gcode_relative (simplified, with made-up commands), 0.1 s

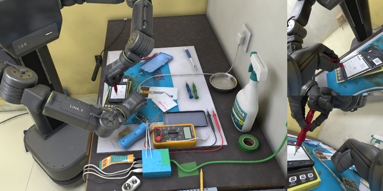R 554 128 38, -26 67 -69, 19 74 65, 0, tips 18 37 67, 15 38 104, 5 37 62, -8 33 56, -19 32 50. L 466 97 98, -6 -1 -100, 67 74 -5, 3, tips 12 -32 104, 20 -44 105, 4 -50 105, -9 -36 47, -18 -35 43. Camera 1048 -332 707, -51 51 -69, 73 68 -5

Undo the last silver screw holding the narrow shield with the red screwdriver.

T2 G91 G1 X0.0 Y0.0 Z0.0 A0.0 B0.0 C0.0 S0.0
